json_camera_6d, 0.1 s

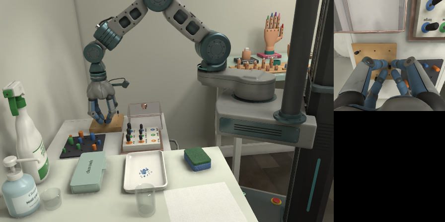R -245 28 1045, 4 92 40, -65 33 -69, 20, tips 0 -19 158, 19 0 158, 0 20 158, -19 0 158. Base. Camera 485, -4 -92 -40
{"arm": {"position": [-0.245, 0.028, 1.045], "rotation": [0.761, 0.228, -0.608, -0.648, 0.329, -0.687], "gripper": 0.020, "thumb": [0.000, -0.019, 0.158], "index": [0.019, 0.000, 0.158], "middle": [0.000, 0.020, 0.158], "ring": [-0.019, 0.000, 0.158]}, "base": [0.000, 0.000, 0.000]}

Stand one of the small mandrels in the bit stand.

{"arm": {"position": [-0.245, 0.033, 1.047], "rotation": [0.761, 0.230, -0.607, -0.648, 0.327, -0.688], "gripper": 0.012, "thumb": [0.000, -0.014, 0.158], "index": [0.014, 0.000, 0.158], "middle": [0.000, 0.015, 0.158], "ring": [-0.014, 0.000, 0.158]}, "base": [0.000, 0.000, 0.000]}
